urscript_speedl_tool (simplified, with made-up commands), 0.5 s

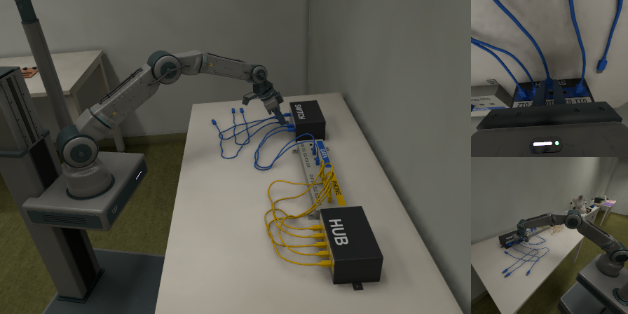R 124 764 1439, 43 90 0, -1 0 100, 13. Base. Camera 816, -4 54 84, 100 8 0

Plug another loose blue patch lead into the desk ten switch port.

speedl(in_tool([-0.039, -0.001, 0.017, 0.00, -0.08, 0.00]), a=5)
rq_move(255)
set_base([0.000, 0.000, 0.000])
